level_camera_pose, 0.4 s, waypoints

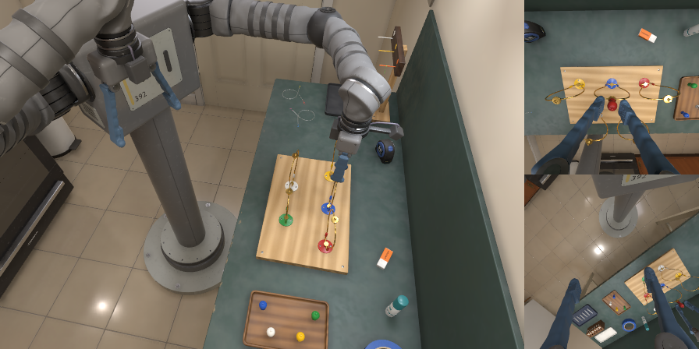R -229 452 487, 0 100 0, 65 0 76, 124. L 202 659 524, 0 100 0, -36 0 -93, 29. Camera 863, 0 79 61, 100 0 0
R443613372500600500565500576124 L550665381500600500464500407029

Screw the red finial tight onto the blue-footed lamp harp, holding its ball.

L550665381500600500558500418029
